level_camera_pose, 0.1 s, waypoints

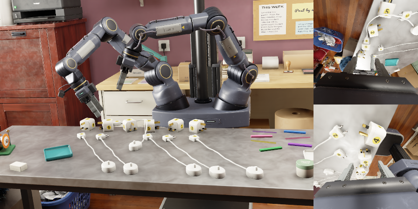R -269 441 1596, 49 87 1, -2 -1 100, 74. L -174 337 1600, -42 91 -2, 7 0 -100, 56. Camera 526, -2 26 97, 100 7 0
R433610649549587501498499600074 L456584650458591498507500400056

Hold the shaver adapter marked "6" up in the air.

R433611649550587502495500600074 L456584650458591497507501400056
